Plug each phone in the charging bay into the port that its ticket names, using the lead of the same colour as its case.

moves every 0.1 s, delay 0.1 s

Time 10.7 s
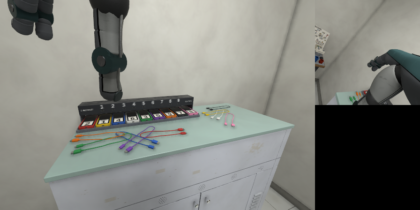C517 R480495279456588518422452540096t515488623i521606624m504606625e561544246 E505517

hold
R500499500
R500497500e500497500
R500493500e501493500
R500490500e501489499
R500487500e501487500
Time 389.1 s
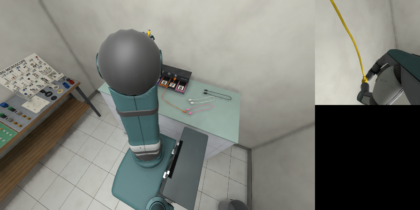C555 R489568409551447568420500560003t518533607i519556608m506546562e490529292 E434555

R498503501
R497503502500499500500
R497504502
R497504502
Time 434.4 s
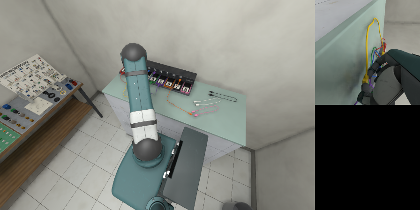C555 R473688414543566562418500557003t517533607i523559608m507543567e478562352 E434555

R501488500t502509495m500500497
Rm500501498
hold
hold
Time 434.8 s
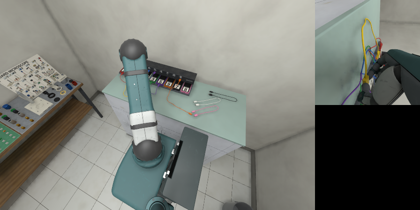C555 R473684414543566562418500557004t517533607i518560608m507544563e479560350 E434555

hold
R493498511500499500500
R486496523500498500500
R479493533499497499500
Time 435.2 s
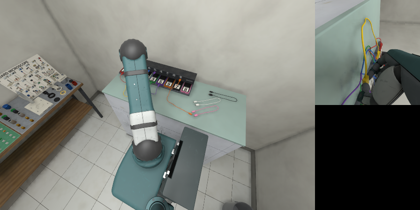C555 R471683417542566562418500557004t517533607i518560608m507544563e478560350 E434555

R475491539499496499500
R472490542500496500500t500511494i502490494m500501500
R472491542500497500500t501513493i503488493
R472491542499497500500t501515492i503487492
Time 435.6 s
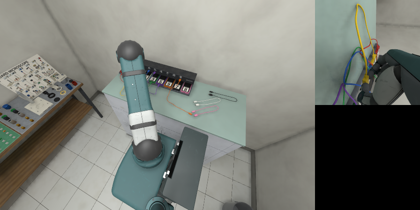C555 R461680434540566564415501552004t517533607i518559608m507545563e474563351 E434555

R471490542500497500500t502517490i502485490
R471491542500497500500t503518489i500484489
R471491542t503520488i500483489
R471491542500498500500i501482488
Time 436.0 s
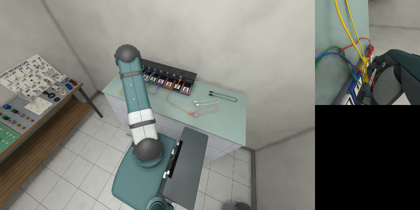C555 R450676452538566565413502549004t515533606i520559608m507545563e471569355 E434555

R471491542500498500500
R472491542500498500500t504520487i504481487
R473492540500498500500
R480497536
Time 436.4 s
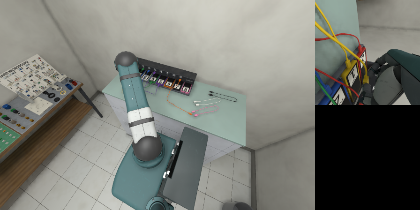C555 R439672470536567565411502546004t515533607i519559608m507545563e467581360 E434555

R490502530
R499507523500501500500
R504510518
R505509513501501500500
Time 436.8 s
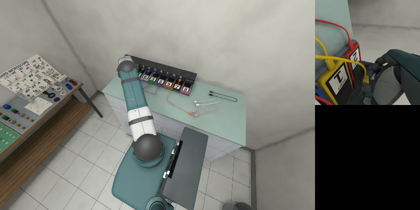C555 R436674482536567564412503547004t515533607i519559608m507545563e466593364 E434555

R503507509501501501500
R502504504t504519488i503483488m500500499
Rt504515491i502486491
Rt503510494i501490494m500500498
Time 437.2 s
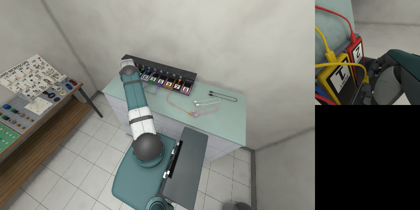C555 R437676485537567564412502548004t515533607i519560608m507545563e467597365 E434555

Rt503509495i500491495m500500499
Rt502509495i499492495
Ri501491495m500500501
hold
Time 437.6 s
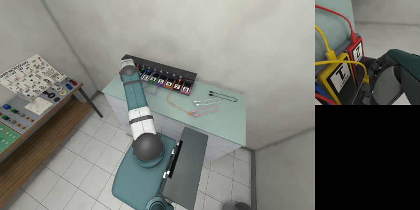C555 R437676485537567565412502548004t516533607i518560608m507545561e467597365 E434555

R501500503499501501500
R502500506499503503500
R503500507
R503499506
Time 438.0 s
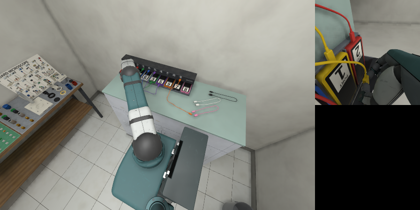C555 R438676487536569563413500550005t517533607i518560608m507545562e467600365 E434555

R502500505
R502500504
R502500504500501500500
R502500504
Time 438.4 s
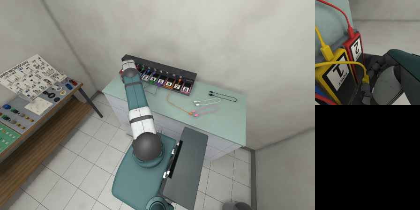C555 R439676489537569563414500550005t517533606i518560608m507545562e468603366 E434555

Rt500511494i502489494
Rt500513493i503487493
Rt500515491i503485491
Rt501517490i503484490
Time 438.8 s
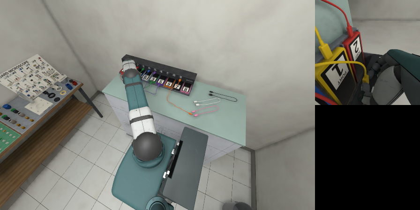C555 R439676490537569563414500551004t517533606i521559608m507545562e468603366 E434555

Rt501519489i501483489
R500500502500500500500t502520488i503481488
Ri504481487
R500500502
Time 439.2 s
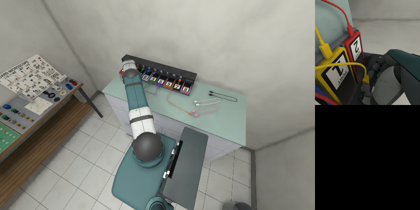C555 R439676490537569563414500551005t516533606i518560608m507545562e468603366 E434555

R501500501
R502500501
R503500501t502519488i503482488
R505500500500501500500
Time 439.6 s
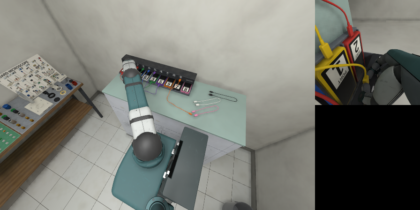C555 R439676490537569563414500551004t516533606i519560608m507545562e468603366 E434555

R506500501
R506501503
R506501504
R507501506
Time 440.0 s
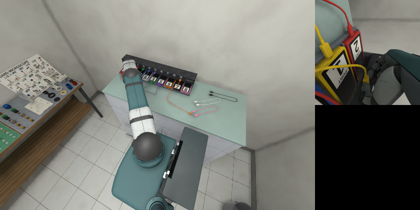C555 R440676490537569562414500551004t516534606i519560607m507545562e469603367 E434555

R508501507500501500500
R508501507
R507501507t502518490
R507501506
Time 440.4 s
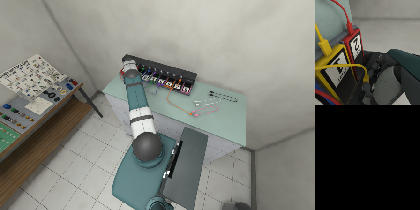C555 R441676491538569562414500551004t516534606i519560607m507545562e469605367 E434555

hold
R506501505t504518490i503482490
R505501505
hold
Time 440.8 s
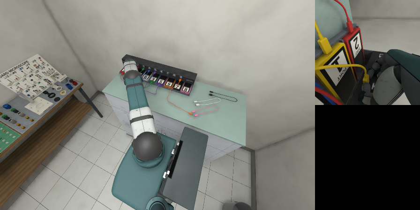C555 R441676492538568562414501551004t517534606i519561607m507545562e469606367 E434555

hold
R504502502
R504502499t502514493i503486492
R504502499t501505498i501495498
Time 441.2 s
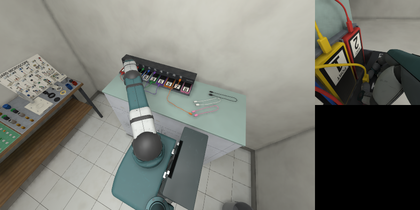C555 R441676491538568563414500551004t518534606i519561607m507545562e469605367 E434555

Rt499498500i498501500
R502502499t499495501i495503500
R501500500t500494501i499503500
Rt500496500i499502499
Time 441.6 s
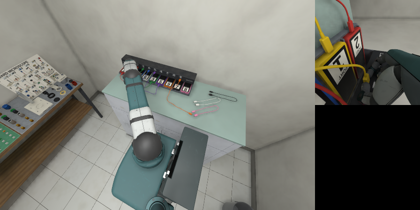C555 R441677491538569562414500552008t517531606i519564608m507545562e469604366 E434555

hold
R499500500500500500500
R499498499m500500501
R496490492500499500500i500501500m500499505
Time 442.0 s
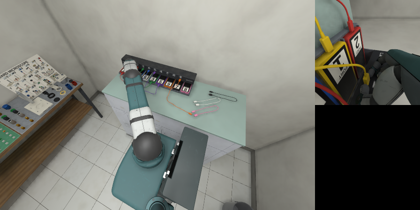C555 R441677491538569562414500552012t517529605i518565607m507545562e469604366 E434555

R493480484t500499501m500498507
R493474481500498500500i499501501m500498508
R494474483m500500506
R496484490m500500504
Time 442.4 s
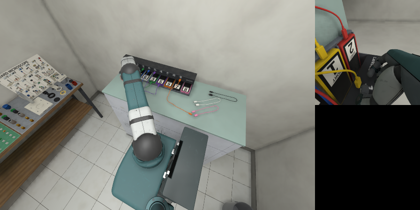C555 R438668485536568563413500550012t518528606i518566608m507543571e468589363 E434555

hold
Rm500500502
R500500500
hold
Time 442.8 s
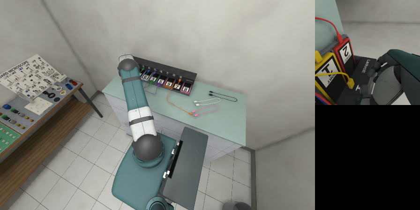C555 R438666483536569563413500549012t518528606i517566608m507543574e467587362 E434555

Rt513506503i500508503m499500506
Rt535523500i500534509m498511531
Rt545541489i502557502m497553550
Rt534554474i506563484m498597527
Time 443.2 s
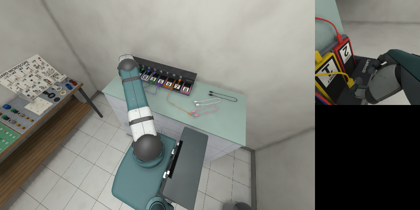C555 R438665483536569563413500550016t552548608i517602618m504557611e467587362 E434555

Rt507554467i509541481m500595492
Rt489538474i507516489m501556476
R500500500t491517486i504503496m501512491
Rt493504500i502498502m500491507
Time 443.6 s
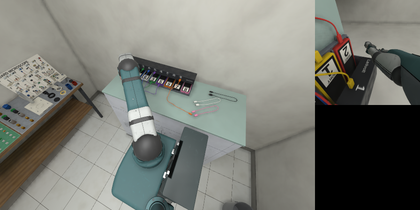C555 R438665483536569563413500550028t560602574i526641600m504650606e467587362 E434555

Rt496493510i502487511m500449521
Rt489485517i503480516m501406497
Rt481480516i502478515m501409455
Rt479484511i501486509m500448443
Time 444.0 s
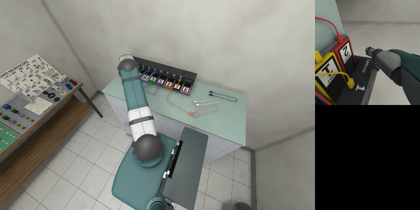C555 R438665483536569563413500550000t547588590i529622615m505552605e467587362 E434555

Rt485490505i501492504
Rt493497500i500493504
Rt499497500m500500493
R502500498
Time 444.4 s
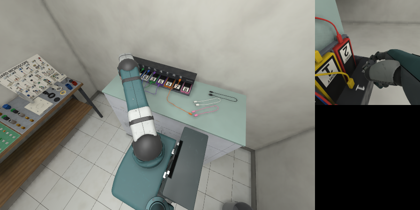C555 R438665483536569563413500550000t533580594i529612621m505540567e467587362 E434555

R512501490499503503500
R523503481498507506500t499500500i500499500
R536503471497510508500t499500500
R544505464497512510500
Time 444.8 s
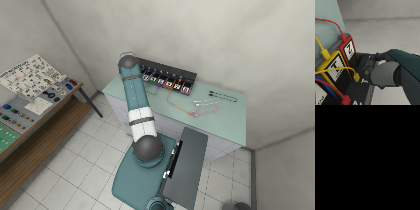C555 R446667475536573558418495557000t533578595i529610622m505540564e471578359 E434555

R547505461497514511500
R548506461496515511500
R550506461496515511500
R550506462497516511500
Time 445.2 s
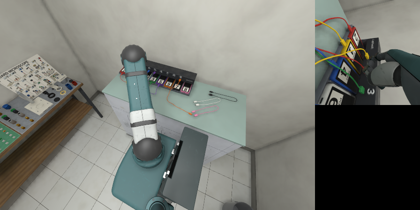C555 R466669458534581548433485573000t533578595i529610622m505540564e479565354 E434555

R550506461497516512500
R550507461498517511500
R550507461498517511500
R550507461498517511500
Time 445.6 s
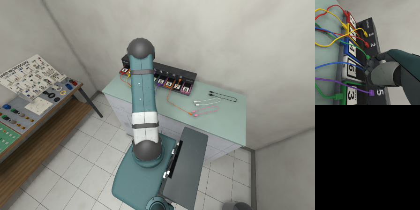C555 R485672441530588538456477587000t533578595i529610622m505540564e488557349 E434555

R550508461499518511500
R550508461499519511500
R550509461500519512500
R550509461501520511500
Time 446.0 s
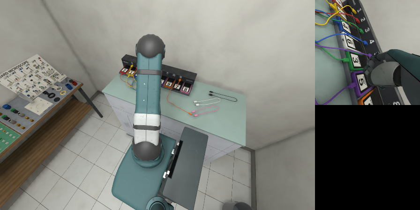C555 R505676424523592531484472595000t533578595i529610622m505540564e497554345 E434555

R551509460501520511500
R551509460501521511500
R551509460502522511500
R549508461502521510500
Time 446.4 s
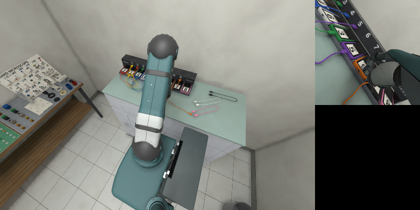C555 R524679407516595527518470594000t533578595i529610622m505540564e508553342 E434555

R541507468502518508500
R530505476502513506500
R517503487501508503500
R508501495
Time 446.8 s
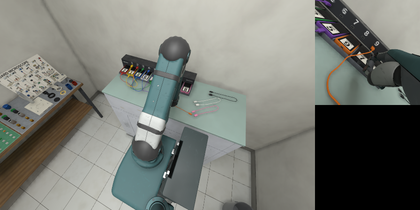C555 R536681397512595527539470587000t533578595i529610621m505540564e515553340 E434555

hold
hold
hold
hold
B496500500
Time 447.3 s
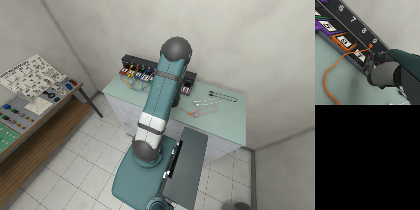C555 R537681397512596527540470587000t533578595i529610621m505540564e515553339 E434555

B485500500
B470500500
B456500500
B447500500
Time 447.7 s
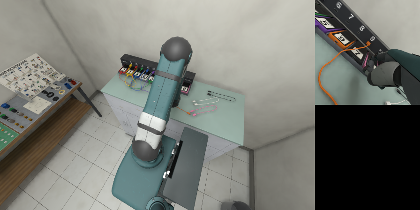C555 R538681396513596527540470587000t533578595i529610622m505540564e519553338 E434555

B442500501
B443500501
B448500501
B458500500
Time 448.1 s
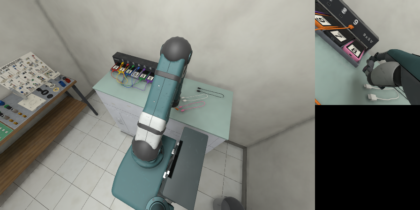C555 R537681397512596527540470587000t533578595i529610622m505540564e517553338 E434555

B472500500
hold
hold
hold
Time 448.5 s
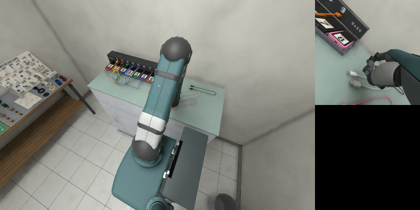C555 R537681397512596527540470587000t533578595i529610622m505540564e514553340 E434555

hold
hold
hold
hold
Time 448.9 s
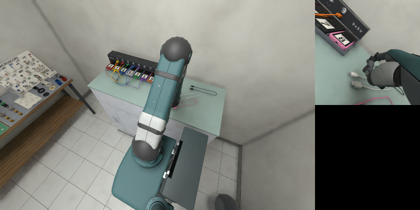C555 R537681397512596527540470587000t533578595i529610622m505540564e515553339 E434555

R499510500
R500520500
R500526501
R500526501
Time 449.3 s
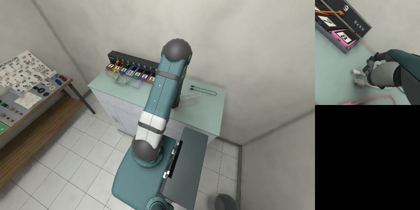C555 R537687397512596527540470587000t533578595i529610621m505540564e517559344 E434555

R499522500
R500516500
R500511500
R499507500
